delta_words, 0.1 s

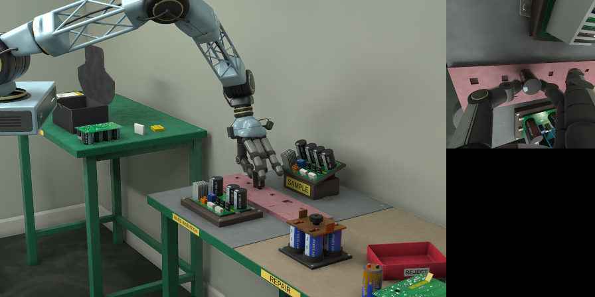R 92 694 2165, 16 96 -24, 50 -29 -82, 28, tips 0 -8 169, 30 101 174, 0 42 180, -30 94 176. Base. Camera 748, 0 27 96, 100 0 0

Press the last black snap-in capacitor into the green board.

R left 7 down 3 away 14 tipaway 1 ccw 1 tipleft 1 close 15t500507497i500506496m500439474r500500500 B500500500
